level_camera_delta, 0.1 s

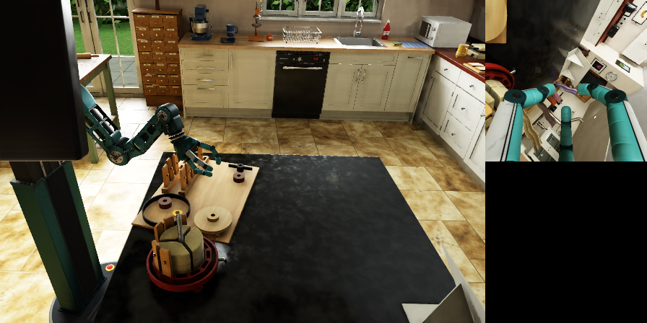R -95 664 1030, 79 40 -47, 37 -92 -15, 41, tips 0 -29 153, 25 15 152, -25 14 153. Base. Camera 952, 1 53 85, 100 -2 0

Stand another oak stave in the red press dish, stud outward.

R486518531538533487500t500499500i500500500m500500500 B500500500
